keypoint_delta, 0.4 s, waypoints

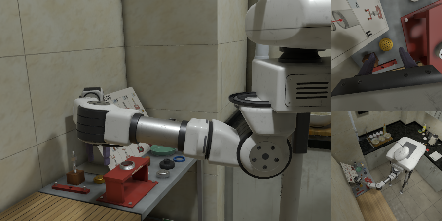R -250 416 1060, 0 100 0, 84 0 -54, 65. Base. Camera 501, -1 23 97, 100 4 0

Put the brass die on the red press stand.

R500567502499500501500501502
